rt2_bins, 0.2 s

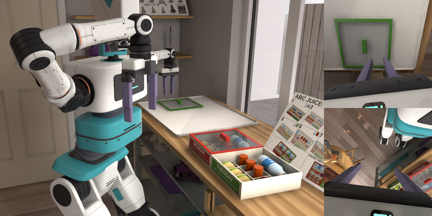R 316 -197 1098, 0 0 -100, 0 100 0, 128. L -104 814 881, -1 -1 -100, -52 -86 1, 40. Base. Camera 812 -992 1394, -45 84 -29, 88 47 0

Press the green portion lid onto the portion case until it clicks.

0 128 128 128 128 128 128 0 160 135 125 130 129 113 176 128 128 128
